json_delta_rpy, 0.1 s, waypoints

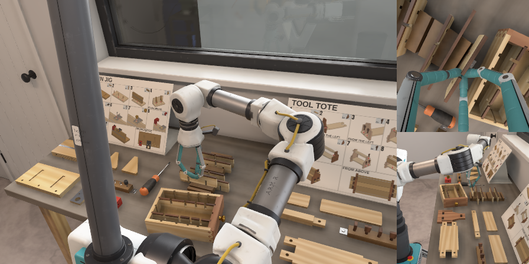R 519 83 89, 1 0 -100, -100 -6 -1, 1, tips 0 -9 199, 5 4 199, -4 4 199. Base. Camera -216 -365 831, 73 41 -55, 44 -89 -9

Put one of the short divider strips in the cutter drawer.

{"arm": {"position": {"x": -21.7, "y": -2.9, "z": 25.8}, "rotation": {"roll": -0.2, "pitch": 0.3, "yaw": 16.1}, "grip": 0.01, "thumb": {"thumb_x": 0.0, "thumb_y": 12.2, "thumb_z": -4.3}, "index": {"index_x": -12.3, "index_y": -8.6, "index_z": -5.3}, "middle": {"middle_x": 11.9, "middle_y": -8.9, "middle_z": -6.0}}, "base": {"forward": -0.4, "left": -0.1, "turn_left": 0.0}}
